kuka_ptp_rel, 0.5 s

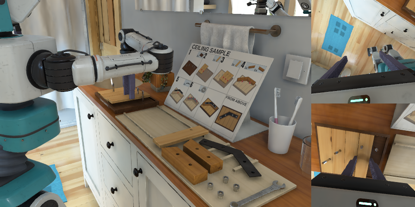R joints 90 41 -81 97 93 -99 91, 476 -192 47, -2 1 -100, -57 -82 0, 49. L joints 155 68 -115 121 -51 108 -125, 290 300 223, 0 0 -100, 0 -100 0, 128. Torso joints 346. Base. Camera -497 -796 439, 84 41 -36, 43 -90 -1

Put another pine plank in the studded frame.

R: PTP_REL {A1 -0.44, A2 -0.32, A3 -0.39, A4 -0.24, A5 -0.93, A6 0.35, A7 -0.06}
R: GRIP(38.8)
